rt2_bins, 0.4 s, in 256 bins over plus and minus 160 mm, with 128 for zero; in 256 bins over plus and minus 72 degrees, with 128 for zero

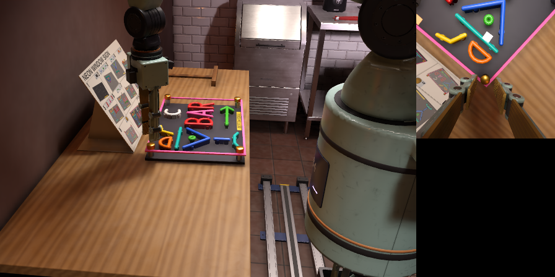R 591 -325 104, 0 0 -100, -58 81 0, 41. Base. Camera 330 779 694, 6 -87 -48, -100 -8 2

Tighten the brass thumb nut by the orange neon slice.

0 100 127 190 128 128 127 139 128 128 128
